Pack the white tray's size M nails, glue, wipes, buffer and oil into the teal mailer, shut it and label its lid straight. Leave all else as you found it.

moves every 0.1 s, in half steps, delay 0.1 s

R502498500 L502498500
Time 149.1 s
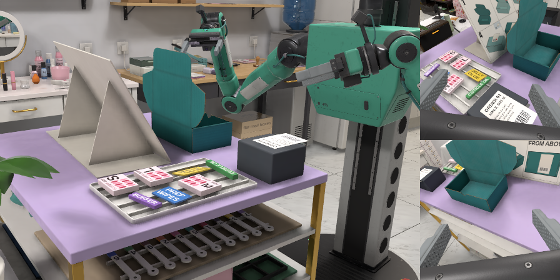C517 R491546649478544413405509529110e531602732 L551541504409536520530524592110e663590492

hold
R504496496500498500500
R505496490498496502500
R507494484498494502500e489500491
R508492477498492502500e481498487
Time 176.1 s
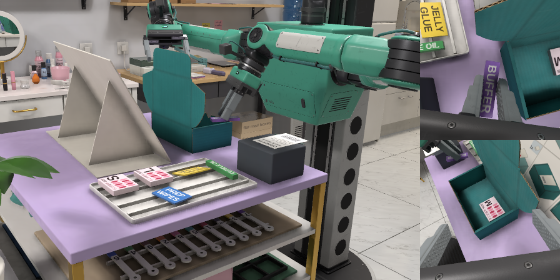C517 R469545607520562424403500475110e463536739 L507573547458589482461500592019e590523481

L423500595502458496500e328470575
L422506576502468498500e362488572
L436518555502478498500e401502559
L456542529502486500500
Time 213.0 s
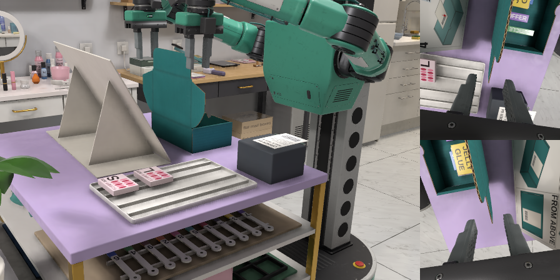C517 R456541585502600497420500441036e467508677 L494541534498600503581500559036e584513527

R495498488 L495498486 B493495500
R497498490 L497498490 B494496500
R499498492 L499500492 B495497500
R500498494 L500498494 B497498500
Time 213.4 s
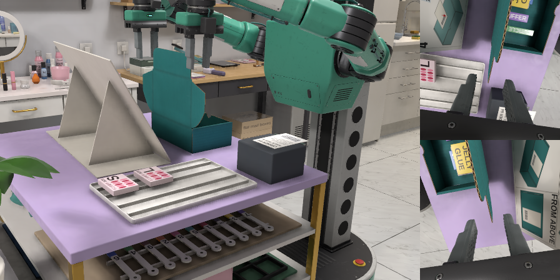C517 R456541586502600497419500441036e469508677 L494541534498600503581500559036e584513530

R500498496 L500498498 B498499500
hold
hold
hold
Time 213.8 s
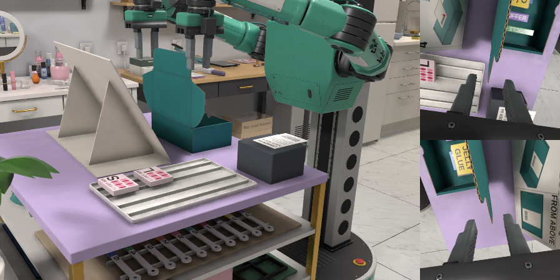C517 R456541585502600497420500441036e470508677 L494541534498600503581500559036e585513531

R502518504 L502516504
R502538506 L502536504
R502554506 L502552504
R502554506500498500500 L502554504
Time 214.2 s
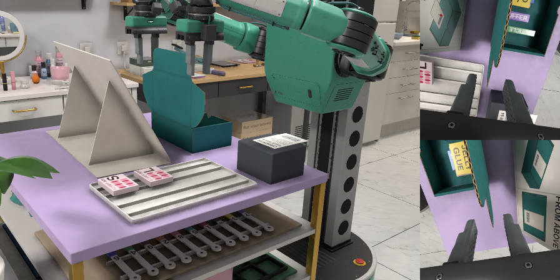C517 R456548586502600497420500441036e468512679 L494548535498600503581500559036e585516530

R504550506 L502550506
R504540506500500500464 L502538506500500500464
R504522504 L502522504
hold
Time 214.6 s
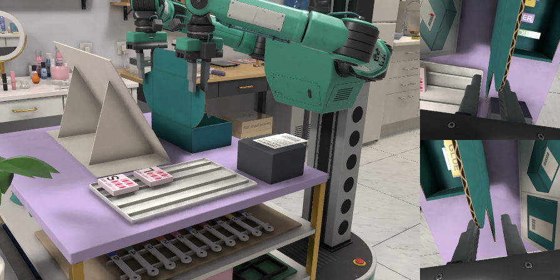C517 R456557586502600497420500440009e466516680 L494557535498600503581499559002e586521528

hold
R502498502500502500500 L502498502498498502500
R504498504500512500500 L504498504498488502500
R508498507500526500500 L507498509500474500500
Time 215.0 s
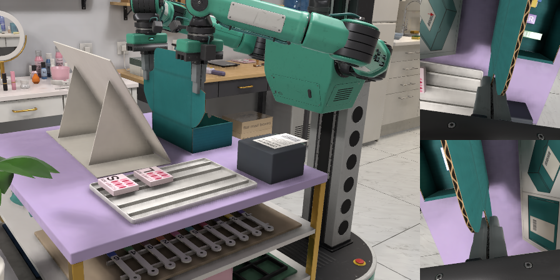C517 R457557587502600497418500443001e465516681 L495557535497600503579500562001e587521528

R512498507500540500500 L509498511500460500500
R513498509500550500500 L511498513500450502500
R518498507498556502500 L511498515500444502500
R519498507498556502500 L511498517500444504500
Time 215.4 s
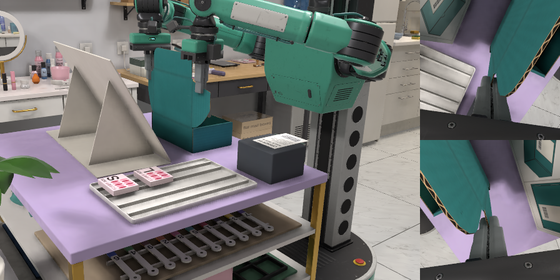C517 R459557588500600496404499474001e465514683 L496557538496600502553501585001e589520527

R520500505498556502500 L509498519498444504500
R520500505496556504500 L508498521498444506500
R522500506494556504500e502486506 L508500523499444508500e512492497
R522500504494556504500e504484506 L508500523499444510500
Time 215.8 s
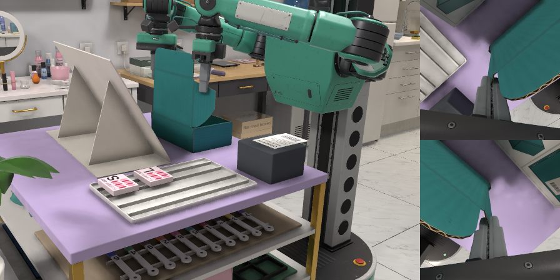C517 R463557589496600493401497514001e465512686 L498557541493600498515503599001e592519526

R524502502492556505500 L508502523497444512500
R524504502489554507500 L506502523497446514500
R526506502485554507500 L508504525497446518500
R526506502483552509500 L508506527496448522500
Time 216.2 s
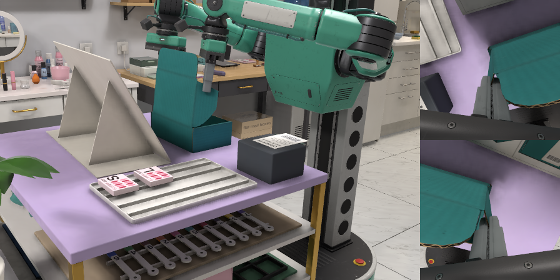C517 R468558589487598488415495552001e465509688 L500558545486599491475505597001e596518525

R528508504479550510500 L510508527496450526500
R528512506477546514500 L510512527494454530500
R527516508473540518500 L514516527491462535500
R529520510468530524500 L518520525487470539500
